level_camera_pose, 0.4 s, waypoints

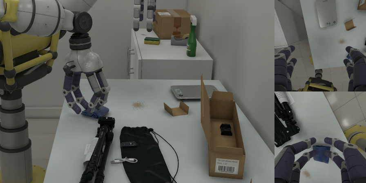R -177 669 1626, 11 99 -6, -88 13 45, 31, tips 29 -28 234, 29 28 234, -29 29 234, -29 -29 234. L 48 401 2025, 0 100 0, -9 0 -100, 202, tips 29 117 235, 29 -117 235, -29 -117 235, -29 117 235. Camera 724, 1 35 94, 100 -3 0
R456667657511599494412513545031t500500500i500500500m500500500r500500500 L512600756500600500491500400202t500500500i500500500m500500500r500500500

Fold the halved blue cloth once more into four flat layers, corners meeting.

R454667657519598490413522545025t500501500i500499500m500498500r500501500
